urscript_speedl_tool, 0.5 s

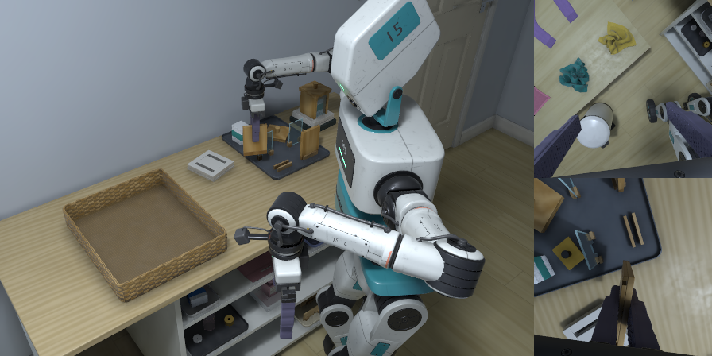R -26 1050 1629, 1 100 0, 20 -1 -98, 11. L 47 904 749, 0 100 0, -8 0 100, 128. Base. Camera 1196, 1 60 80, 100 -2 0

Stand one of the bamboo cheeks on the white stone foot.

speedl(in_tool([-0.236, -0.013, -0.004, 0.00, 0.00, 1.06]), a=5) # right
rq_move(254) # right
speedl(in_tool([0.000, 0.000, 0.000, 0.00, 0.00, 0.00]), a=5) # left
rq_move(0) # left
set_base([0.000, 0.000, 0.000])
